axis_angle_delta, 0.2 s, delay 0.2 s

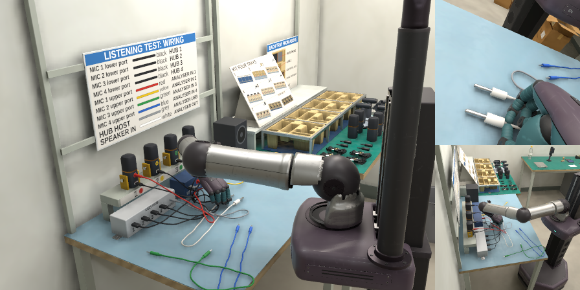R 436 -294 -2, -10 -14 -99, -82 58 0, 0, tips 18 37 105, 19 51 107, 7 43 69, -10 40 61, -21 40 56. Base. Camera 62 1009 729, 26 -90 -35, -96 -27 -4

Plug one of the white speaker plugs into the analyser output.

position: 0.0 0.1 3.2; rotation: -0.87 0.49 -0.02 0.1; thumb: 0.1 0.7 -0.3; index: 0.1 -0.6 -0.4; middle: 0.0 0.0 -0.5; ring: 0.0 0.1 -0.4; little: 0.0 0.1 -0.3
